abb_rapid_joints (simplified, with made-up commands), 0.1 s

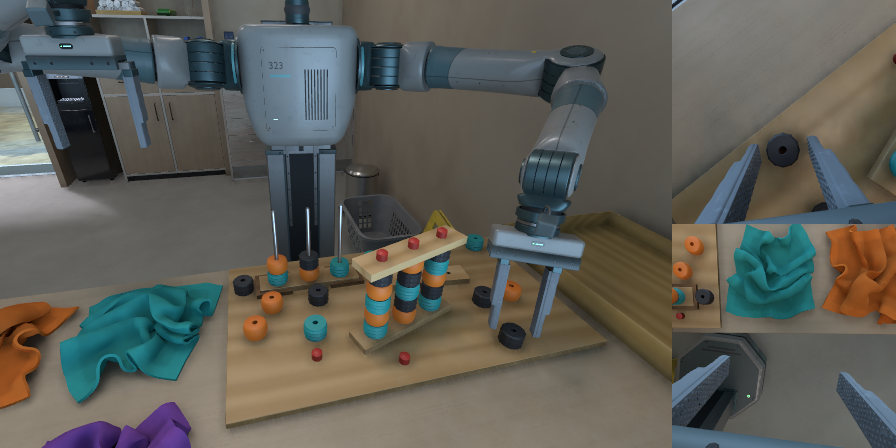R joints 105 68 -77 126 -69 108 -118, 433 -357 312, 0 0 -100, 0 -100 0, 128. L joints 95 52 -113 94 -94 57 -158, 685 347 52, 24 -10 -97, -38 -92 0, 56. Torso joints 689. Base. Camera 1102 -14 495, -87 10 -48, 11 99 2
T_ROB_R: MoveAbsJ [104.7,67.6,-77.2,126.0,-69.3,107.5,-117.7], v10, fine, tool0;
T_ROB_R: g_MoveTo 128.0;
T_ROB_L: MoveAbsJ [94.7,51.7,-112.9,93.8,-94.3,56.6,-158.4], v10, fine, tool0;
T_ROB_L: g_MoveTo 56.3;
Set_torso [688.5];
Set_base [0.0,0.0,0.0];

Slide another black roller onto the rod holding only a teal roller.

T_ROB_R: MoveAbsJ [104.9,67.5,-77.1,125.9,-69.1,107.7,-117.7], v20, fine, tool0;
T_ROB_L: MoveAbsJ [93.1,51.3,-113.5,93.2,-95.4,54.8,-158.1], v150, fine, tool0;
Set_torso [687.3];
Set_base [0.1,-0.1,0.0];
